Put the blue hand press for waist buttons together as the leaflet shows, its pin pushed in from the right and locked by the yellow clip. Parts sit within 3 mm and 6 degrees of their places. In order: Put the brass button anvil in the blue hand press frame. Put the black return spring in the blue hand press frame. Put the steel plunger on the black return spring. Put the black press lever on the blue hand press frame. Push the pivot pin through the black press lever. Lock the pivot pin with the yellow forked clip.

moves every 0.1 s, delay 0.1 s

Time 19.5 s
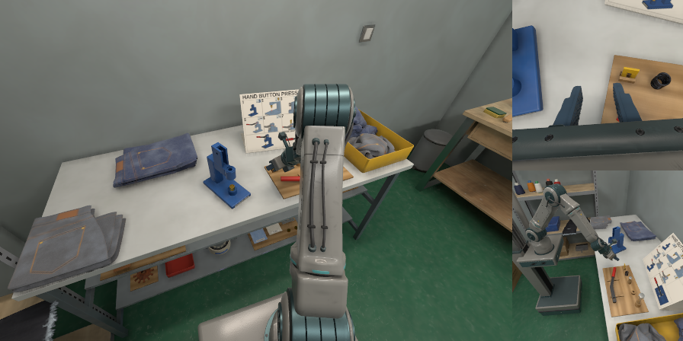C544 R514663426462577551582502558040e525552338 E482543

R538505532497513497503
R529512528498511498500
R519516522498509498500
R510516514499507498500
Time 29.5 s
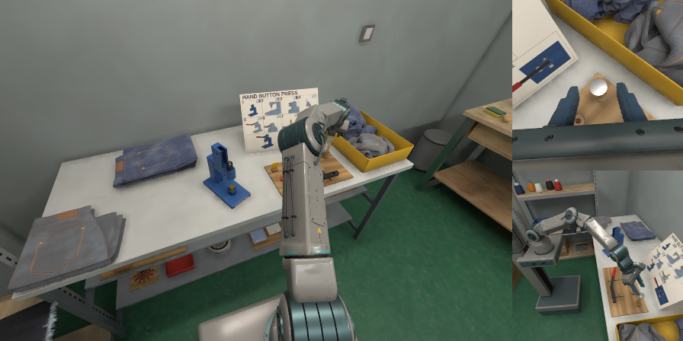C544 R583647464525579556591500459048e523582358 E482543

hold
hold
R500508502
R502516504500500500496
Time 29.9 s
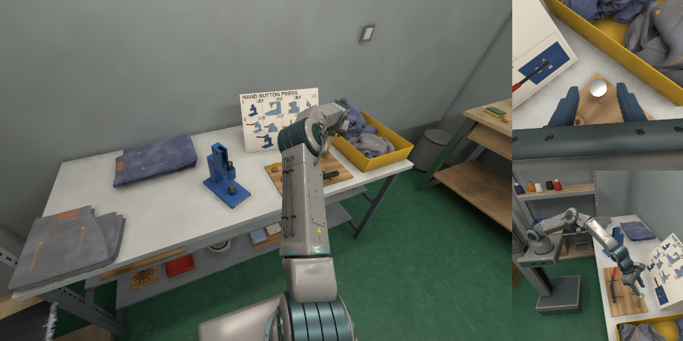C544 R584648464525579557591500459048e523583359 E482543

R503521506
R503519507
R502517506
R502513504
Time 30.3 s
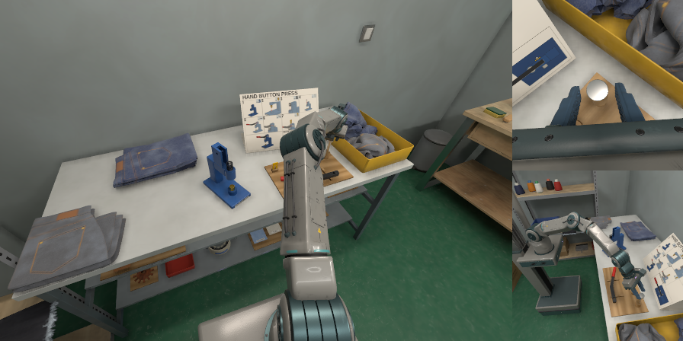C544 R585656466525579556591500459044e525588360 E482543

R501507502
hold
R500500500
R500500500500500500471
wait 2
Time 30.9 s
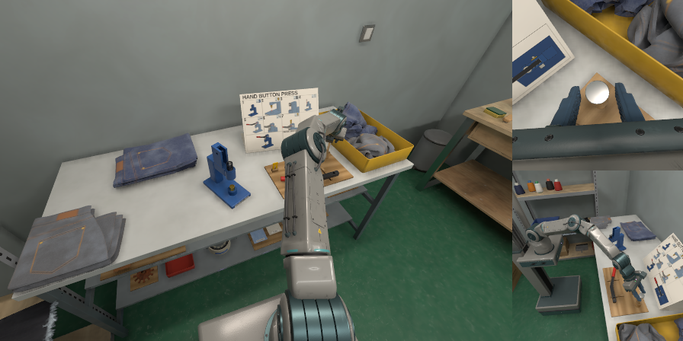C544 R585658467525579556591500459044e526591361 E482543

hold
hold
hold
R500498500
R501490500
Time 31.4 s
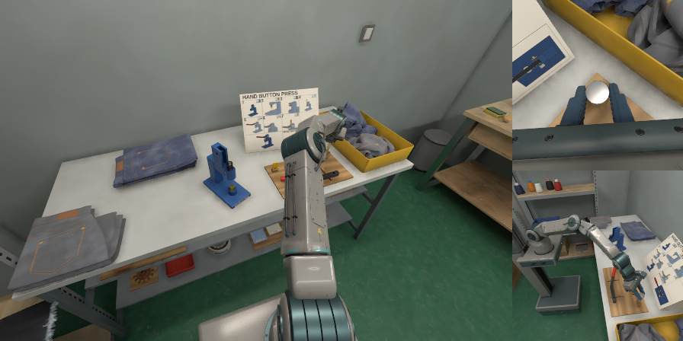C544 R585658467525579556591500459029e526591361 E482543

R500480500
R500470499
R497465498
R489464494500498500500
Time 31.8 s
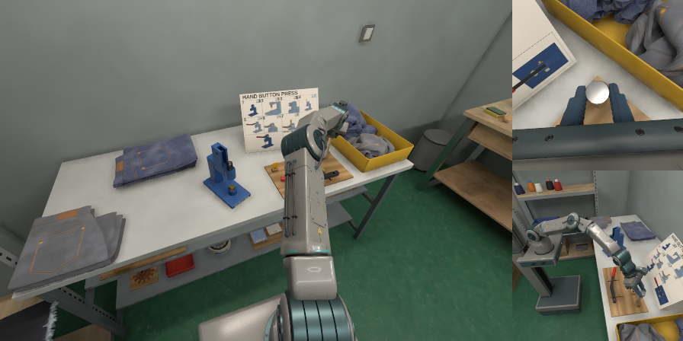C544 R585648467525579556591500459029e525587359 E482543

R478467487500495500500
R465471480500493500500
R457475475500492500500e473453475
R452480472500492500500
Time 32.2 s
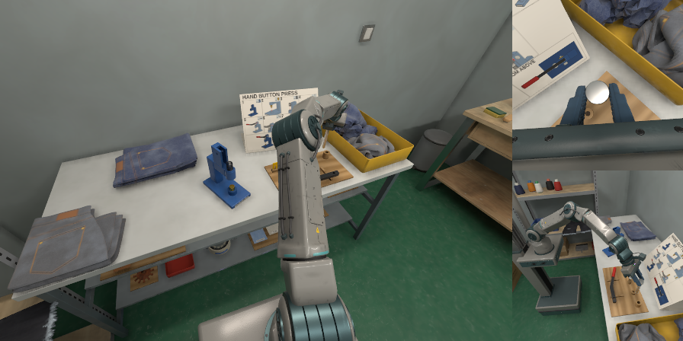C544 R572636460520579559595500468029e516570352 E482543

R451483471500492501500
R451484471500492501500
R451485471500492500500
R451486471499492500500
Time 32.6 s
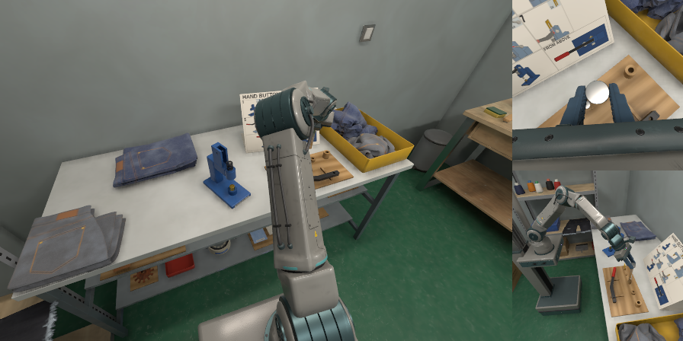C544 R552629448513578561598501479029e506554339 E482543

R450486471499492500500
R451486471500492500500
R451486471500492500500
R451486471500492500500
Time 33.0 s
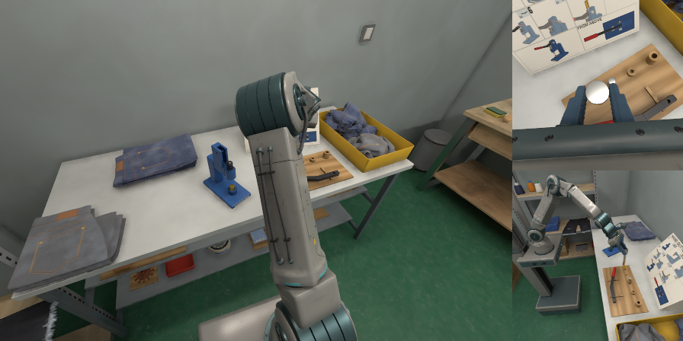C544 R534624437507578562599501489029e500545328 E482543

R451485471500492500500
R451485471500492500500
R451485471499492500500
R450486471499492500500
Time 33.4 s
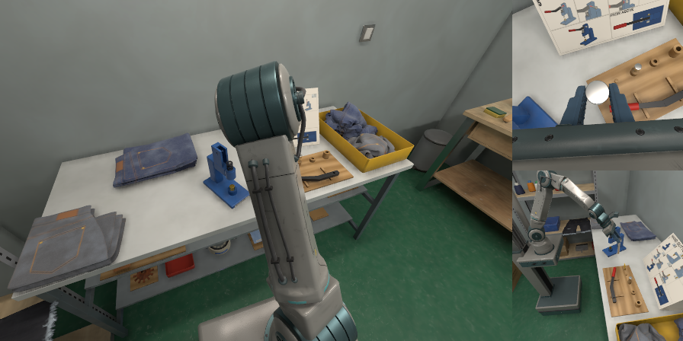C544 R514619425500578562600500500029e495537313 E482543

R451486471500492500500
R451486472500492501500
R451487473500492501500
R451489475500492500500
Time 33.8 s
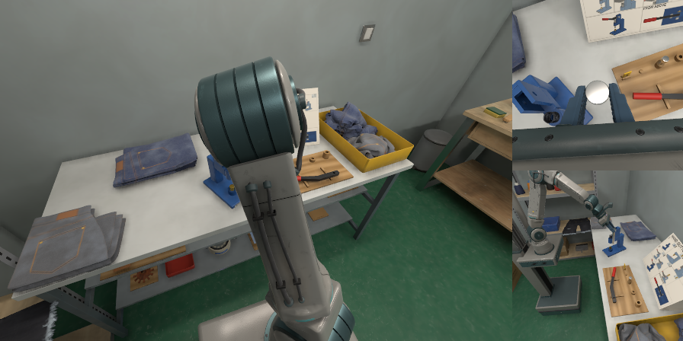C544 R491612412491579561599501513029e492530296 E482543

R452490478500492500500e488497477
R457494484500493500500e483501484
R463498490500495500500
R474501497500496500500
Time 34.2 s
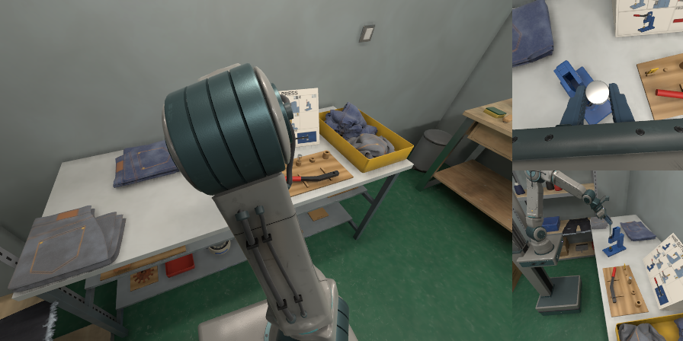C544 R475610405486579560598501522029e489530290 E482543

R484502501
R493502503
hold
R500499500
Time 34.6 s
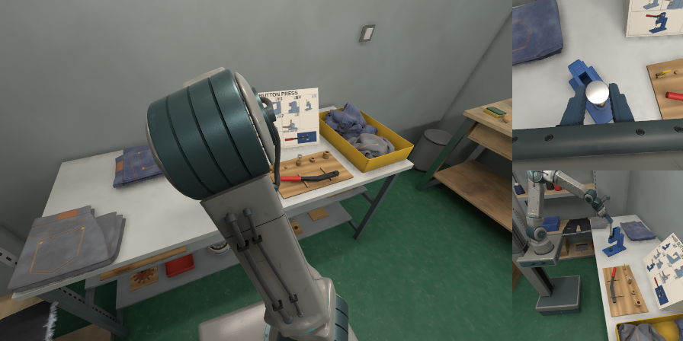C544 R469611405485579559597501524029e485531290 E482543

hold
hold
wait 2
R501498500
hold
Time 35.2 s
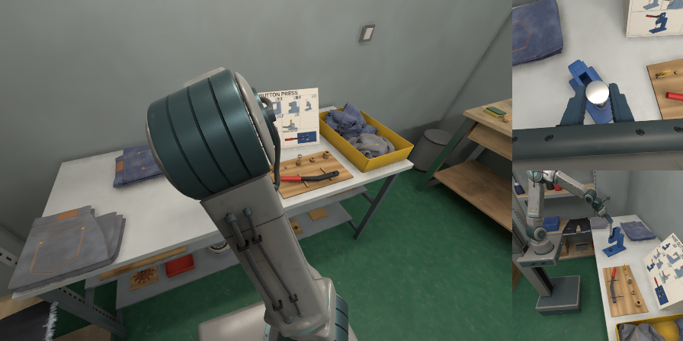C544 R468611405484579559597501524029e485531289 E482543

hold
hold
R500505500500499500500
R500512499
R500517499501499500500
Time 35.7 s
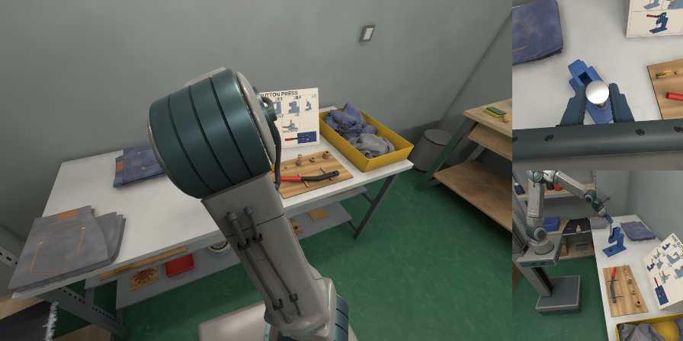C544 R469612406484579559597501525029e485531290 E482543

R500519499
R500522499
R500527500
R500530500
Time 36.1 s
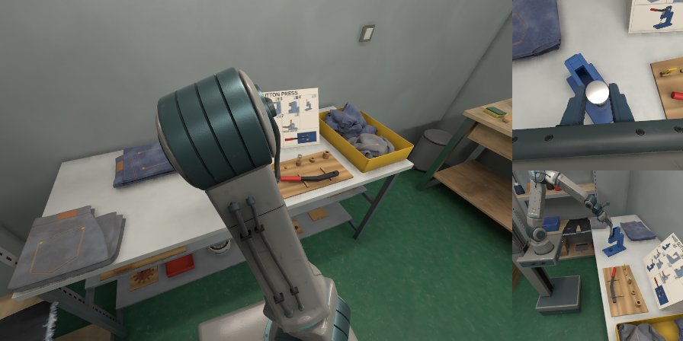C544 R468623405484579560597501526029e485532295 E482543

R501530499
R501529499
R500527499
R500522500
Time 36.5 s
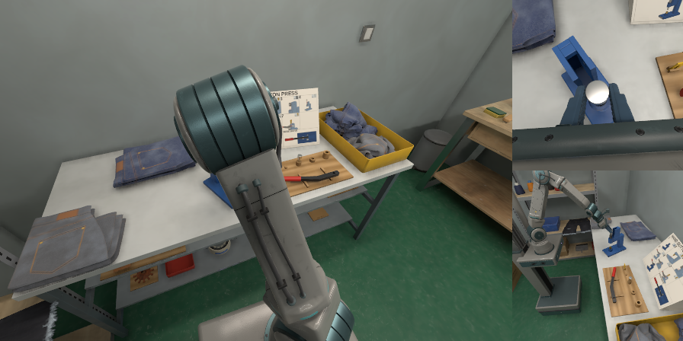C544 R468635405484578560597501525029e488534302 E482543

R500516500
R501508499
hold
hold
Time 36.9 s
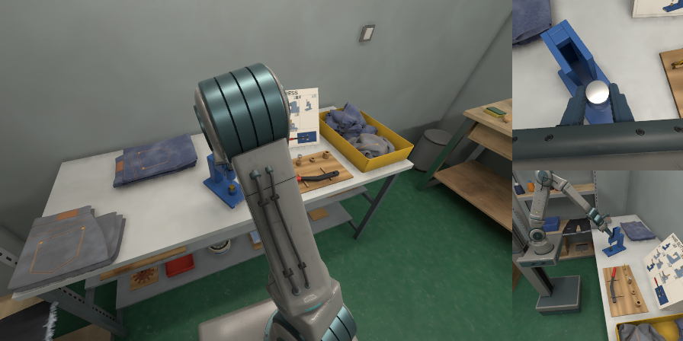C544 R468640405484578560597501526029e490535306 E482543

R500499500500500500510
hold
R500500500
hold
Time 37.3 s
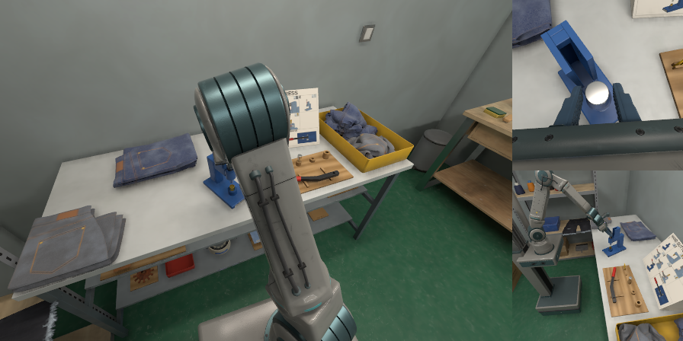C544 R468640405484578560597501526039e490535306 E482543

R500499499
R501492496
R502484492
R505478491499503500500
R509477493499506500500
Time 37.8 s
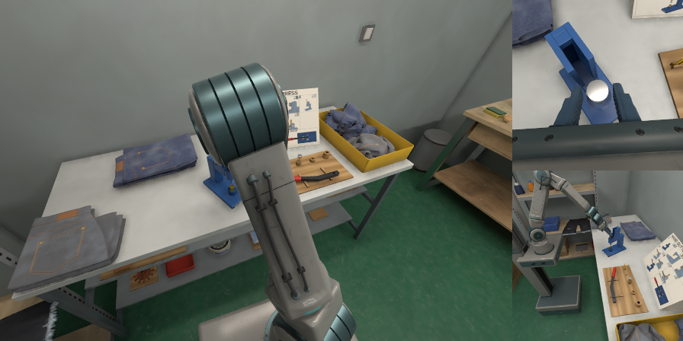C544 R469637404484579560597501526039e489534302 E482543

R516485502500511499500
R525495511500515500500
R529504519500518500500
R530509521499519500500
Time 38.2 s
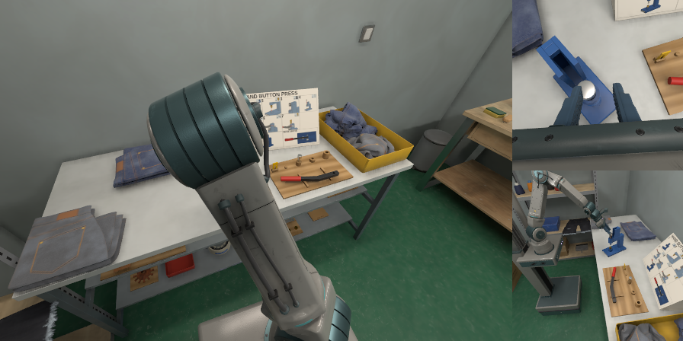C544 R475630404492579561599501512039e481535296 E482543

R529513522499520500500
R529514522500520500500
R530515521500520500500
R530515519500519500500
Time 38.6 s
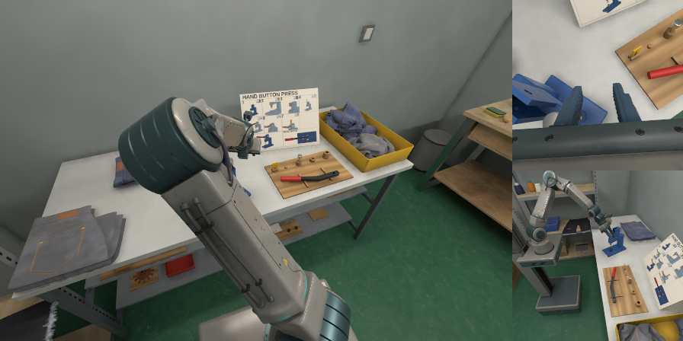C544 R487635413509580560599501484039e468545303 E482543

R530515518500519500500
R531516517500519500497
R533516514500520500500
R533516512500520500500
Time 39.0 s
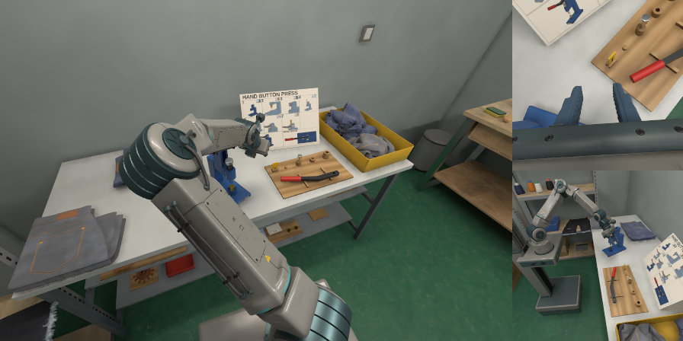C544 R502642421527580554589501454036e455564315 E482543

R534515509499519500500e494533525
R534516507499519501500
R535516505500519501500
R535516503500519500500
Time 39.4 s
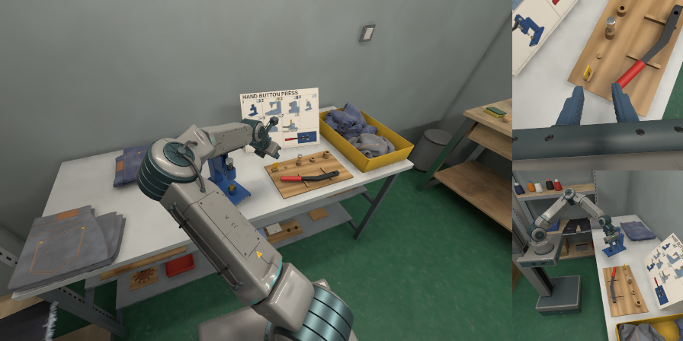C544 R514648425538581545575501434036e454574323 E482543

R535515501500519500500
R535515499499520500500
R535515498499520500500
R534516498499519500500
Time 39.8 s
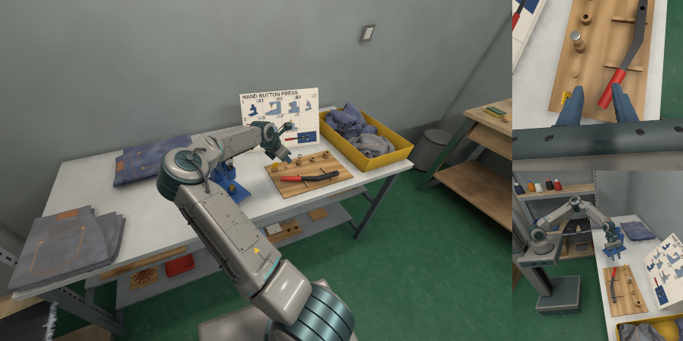C544 R528655425549581532553501415036e455587333 E482543

R533517498500519500500
R532519497500519501500
R530521497500519501500
R527521497500518500500
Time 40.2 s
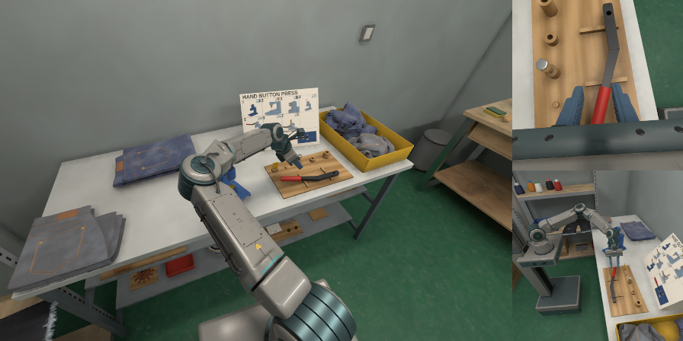C544 R542662424555582517528501404036e461599343 E482543

R521520498499515500500
R515517498499512500500
R510513499500508500500
R506509499500506500500
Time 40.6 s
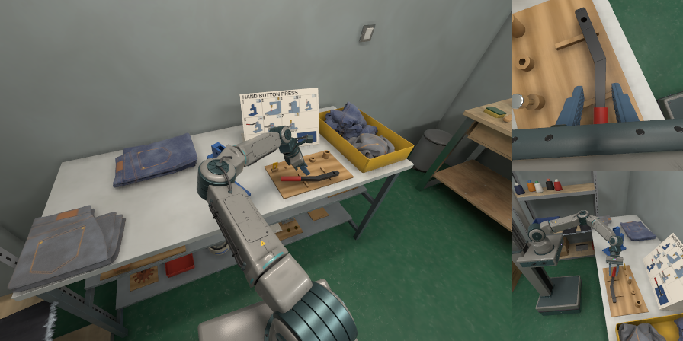C544 R551670423557582503506500400036e469608350 E482543

R502505499
hold
hold
hold
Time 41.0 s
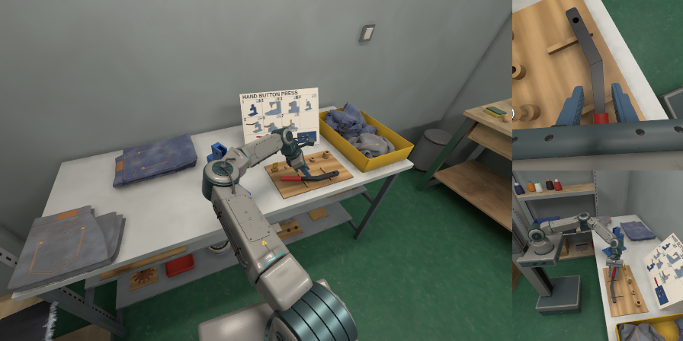C544 R553673423557582500500499400036e470611351 E482543

R503508501
R505515501500500500497
R507521500
R507520500
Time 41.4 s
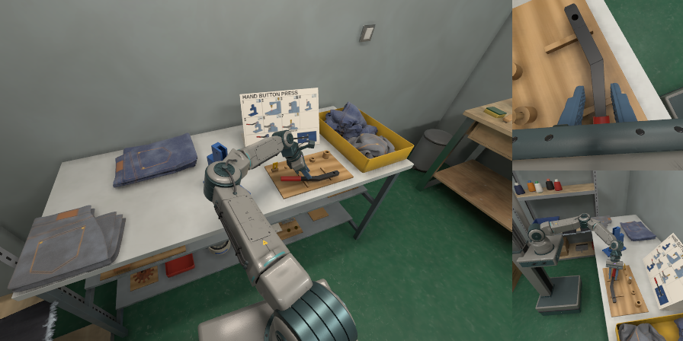C544 R554677423557582500500499400033e471612352 E482543

R506518499
R504513500
R502508499
R501502500500500501497
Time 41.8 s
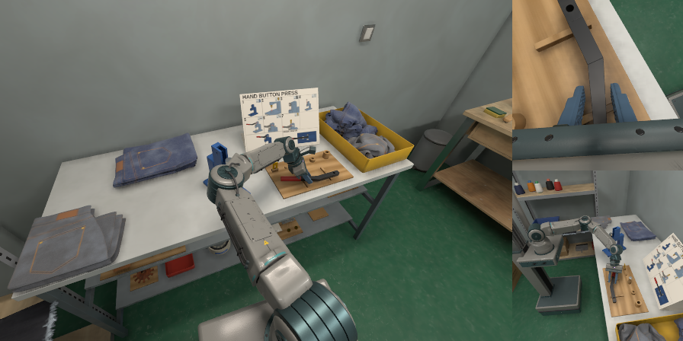C544 R556683423557582500500499400033e473616353 E482543

hold
hold
hold
R500500500500500500470
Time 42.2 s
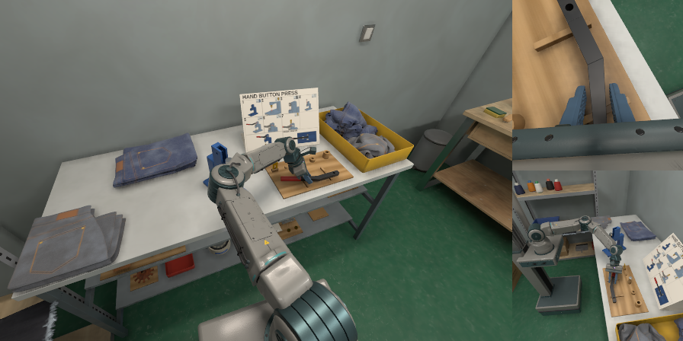C544 R556683423557582500500499400030e473616353 E482543

hold
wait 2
R500496500
R500489500
R500480500501499500500
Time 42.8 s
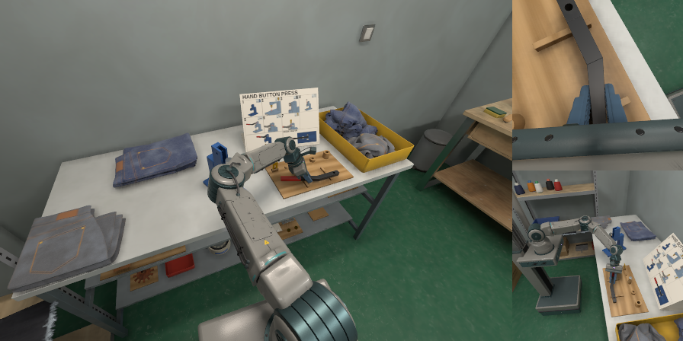C544 R556682423556583500500499400018e473615353 E482543

R499475500501498502500
R495472501501495505500
R490472503502492510500
R484472503503489513500
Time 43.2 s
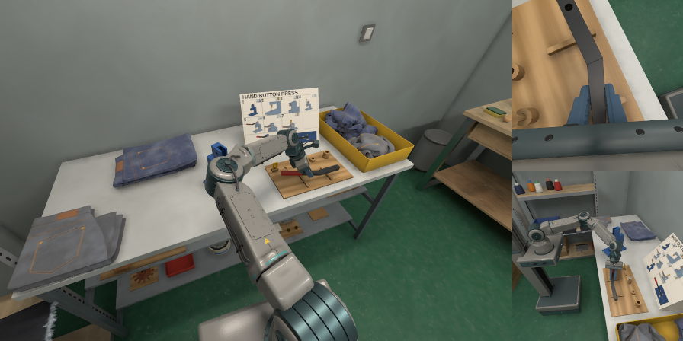C544 R555673423552585503506501400018e473609352 E482543

R481473504503488514500
R478474504503487515500
R477475504503488515500
R476475504503488515500
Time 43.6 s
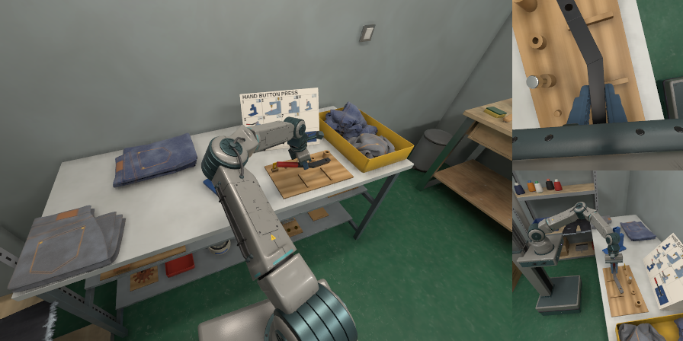C544 R546662425528595516524509403018e476586348 E482543

R475476504503488515500
R474476504503487515500
R474476503503487515500
R474476502503488515500
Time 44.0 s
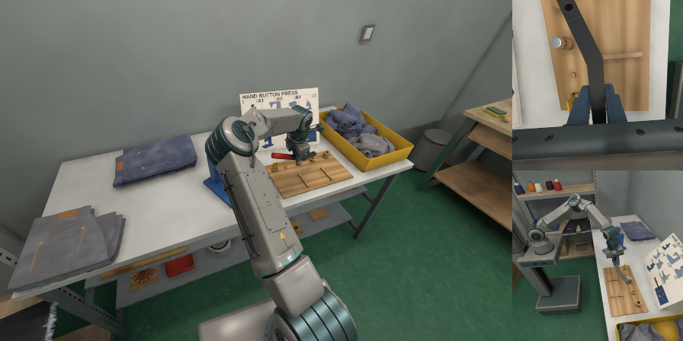C544 R535652427504597523539520410018e483572345 E482543

R473476500503488516500
R473476497502488516500
R474476495502488515500
R474477492503488515500
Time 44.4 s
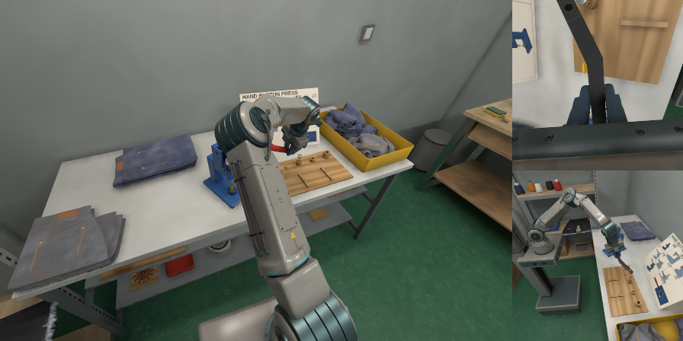C544 R524643426478594525548532418018e490563341 E482543

R474478488503487515500
R476480483503487516500
R477481480503488516500
R479483477503488516500
